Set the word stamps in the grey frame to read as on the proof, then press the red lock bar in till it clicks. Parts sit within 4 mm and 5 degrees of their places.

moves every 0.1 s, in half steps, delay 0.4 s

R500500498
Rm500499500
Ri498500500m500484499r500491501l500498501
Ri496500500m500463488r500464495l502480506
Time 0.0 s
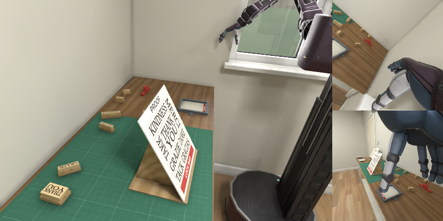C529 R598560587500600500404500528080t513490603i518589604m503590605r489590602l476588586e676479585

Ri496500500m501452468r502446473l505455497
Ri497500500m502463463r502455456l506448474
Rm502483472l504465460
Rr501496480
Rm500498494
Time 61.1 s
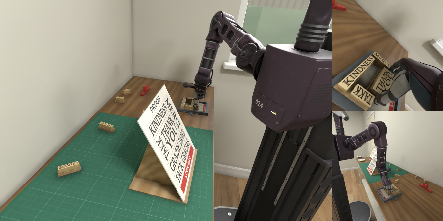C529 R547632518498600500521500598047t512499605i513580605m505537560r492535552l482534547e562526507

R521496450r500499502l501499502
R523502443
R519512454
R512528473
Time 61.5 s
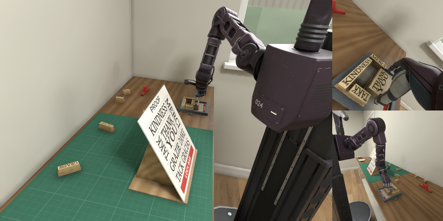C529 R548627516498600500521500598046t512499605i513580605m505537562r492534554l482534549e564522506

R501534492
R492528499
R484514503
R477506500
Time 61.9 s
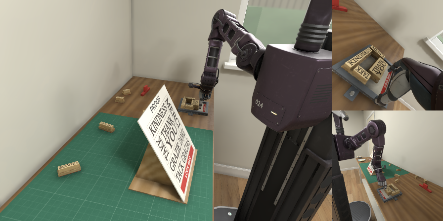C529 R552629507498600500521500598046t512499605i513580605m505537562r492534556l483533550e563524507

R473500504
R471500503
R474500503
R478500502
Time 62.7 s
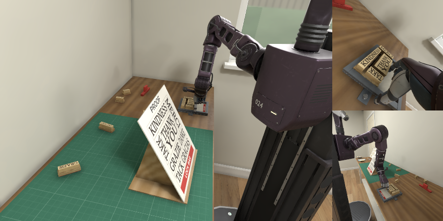C529 R545634508498600500521500598046t512499605i513580605m505537562r492534556l483533550e559531508

hold
R506500498
R512496496i501500501
R512478496i501500500
R507456497
R503434498
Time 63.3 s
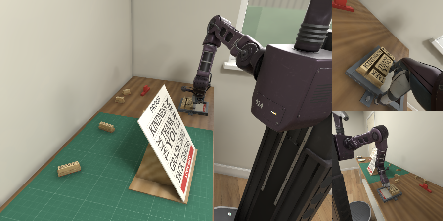C529 R544634508498600500521500598046t512499605i512580605m505537562r492534556l483533550e559531508

R503422498e544430485
R510422502e551426480
R524430511
R546454525
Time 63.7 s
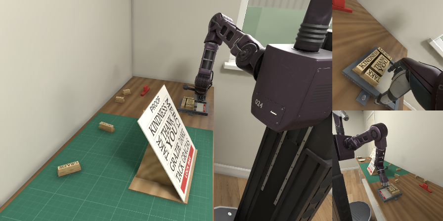C529 R546630508498600500521500598046t512499605i513579605m505537562r492534556l483533550e561527507

R567478539
R583492549
R592496554
R598498555
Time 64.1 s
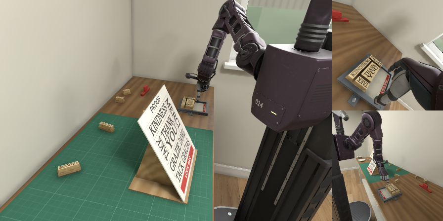C529 R548615509498600500521500598046t512499605i513580605m505537562r492534556l483533550e570513503

R597500553
R583502546
R570504539e561508492
R548504528e556512493
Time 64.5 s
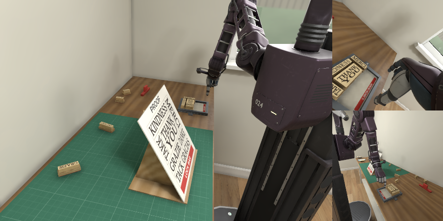C529 R563612518498600500521500598046t512499605i513580605m505537562r492534556l483533550e579505499

R531502516e545512495
R515500506e519506498
Re504502502
hold
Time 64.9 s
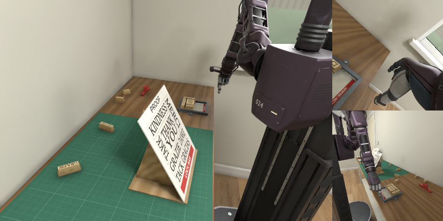C529 R580613527498600500521500598046t512499605i513580605m505537562r492534556l483533550e591504497

hold
hold
hold
hold
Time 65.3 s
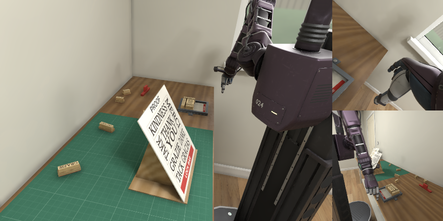C529 R585613530498600500521500598046t512499605i513580605m505537562r492534556l483533550e597506496

R496498498
hold
R498500497
hold
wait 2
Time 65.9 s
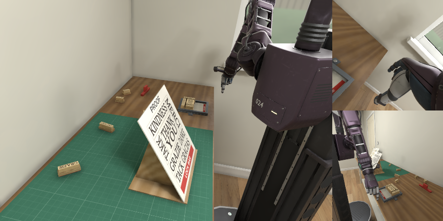C529 R584613530498600500521500598046t512499605i513580605m505537562r492534556l483533550e596506496

B500500503
B500500510
B500500522
R498498497 B500500534
B500500546
B501500556
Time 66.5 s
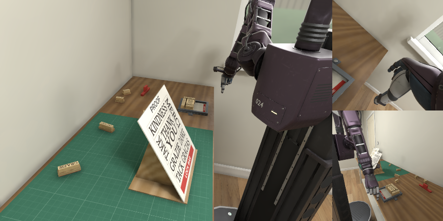C529 R584613530498600500521500598046t512499605i513580605m505537562r492534556l483533550e596506496

B501500565
B501500572
B500500577
B500500581
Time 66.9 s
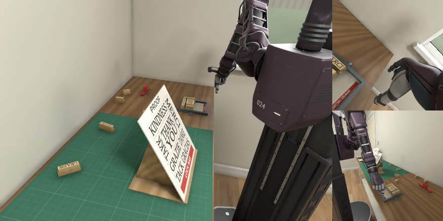C529 R573613528498600500512500599046t512499605i513580605m505537562r492534556l483533550e588506495

B500500582
B501499582
B501499582
B501500578
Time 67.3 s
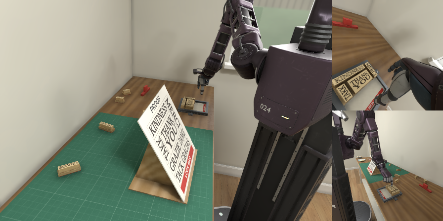C529 R548613519498600500492500600046t512499605i513580605m505537562r492534556l483533550e569506490

B500500572
B500500563
B500500556
B501500546
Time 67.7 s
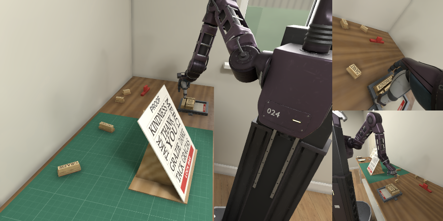C529 R522613503498600499470500595046t512499605i513580605m505537562r492534556l483533550e549506479

B500500534
B500500522
B500500511
hold
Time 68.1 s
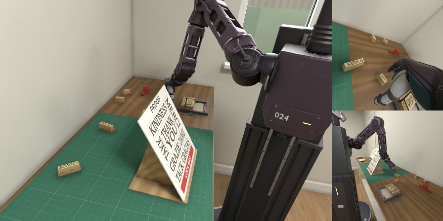C529 R504613485498600499452500588046t512499605i513580605m505537562r492534556l483533550e535506467

hold
E499500
E484499
E455497
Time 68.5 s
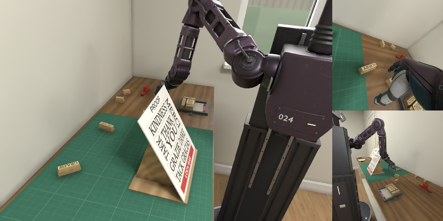C529 R498613478499600499446500584046t512499605i513580605m505537562r492534556l483533550e530506462

E423495
E402494
E402494
E425495
hold
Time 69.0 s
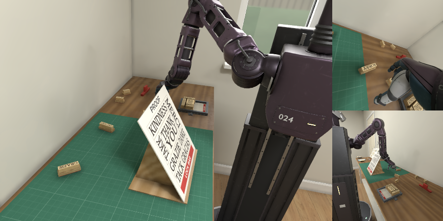C529 R498613478499600499446500584046t512499605i513580605m505537562r492534556l483533550e530506462

hold
hold
hold
hold
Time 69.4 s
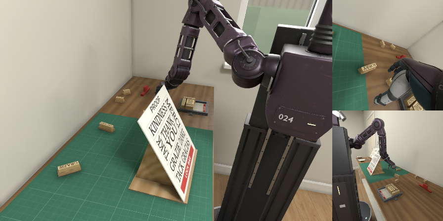C529 R498613478499600499446500584046t512499605i513580605m505537562r492534556l483533550e530506462

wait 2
R490498496500496500500t500494500i500506500
R473498492500492500500
R442500485500484500500
R417500478502476499500
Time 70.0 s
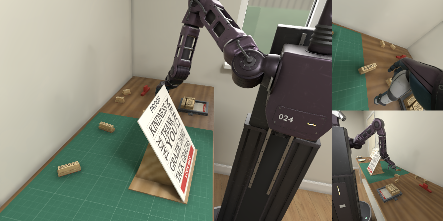C529 R498613478499600499446500584046t512499605i513580605m505537562r492534556l483533550e530506462

R399500471502468499500e455514482
R392500465500464500500e466522492
R389500458501462502500e468528496
R389502453501460502500e463534494
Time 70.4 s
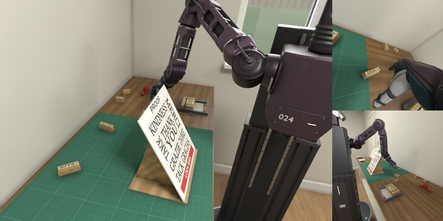C529 R490613476499600499440500580055t512493604i513586605m505537562r492534556l483533550e527506461

R392504444501458502500e459536491
R397504437500458500500e456534484
R403506428501458502500
R407508422501456502500
